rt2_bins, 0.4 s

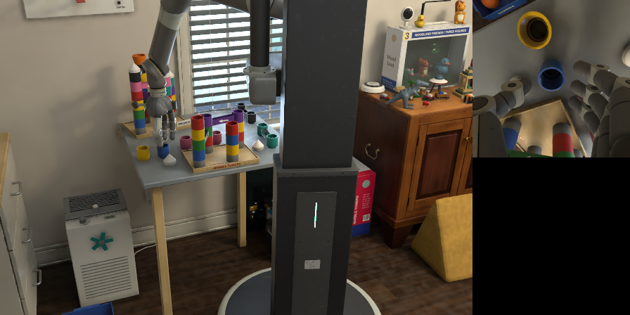R 388 498 798, 0 -1 -100, 99 -11 0, 57, tips 0 -41 176, 30 39 178, 0 39 178, -30 40 178. Base. Camera -1356 247 1526, 91 -2 -42, -2 -100 -1

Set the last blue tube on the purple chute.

0 128 128 109 128 128 128 168 128 131 128 128 125 128 128 126 128 128 125 128 128 128 128
